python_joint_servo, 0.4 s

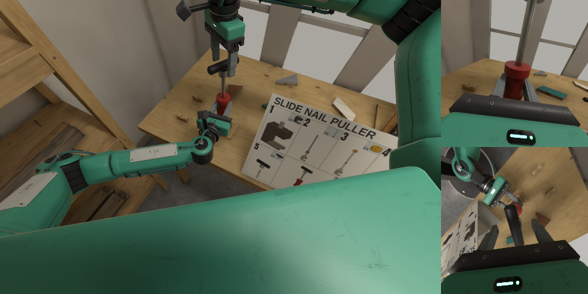R joints 100 30 -89 99 -80 95 -42, 570 -97 302, -2 0 -100, 93 36 -2, 74. L joints 50 20 -90 107 -40 -59 -88, 575 -100 136, 88 -48 -2, -48 -88 0, 35. Torso joints 678. Base. Camera 121 -12 631, 49 -8 -87, -17 -99 0
right.servo_j([1.739, 0.526, -1.545, 1.724, -1.391, 1.665, -0.726])
right.gripper.move(0.074)
left.servo_j([0.867, 0.351, -1.579, 1.869, -0.706, -1.032, -1.534])
left.gripper.move(0.035)
torso.move(0.678)
base.move(0.000, 0.000, 0.000)

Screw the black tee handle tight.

right.servo_j([1.738, 0.526, -1.545, 1.723, -1.390, 1.666, -0.728])
right.gripper.move(0.004)
left.servo_j([0.865, 0.351, -1.580, 1.867, -0.700, -1.031, -1.534])
left.gripper.move(0.000)
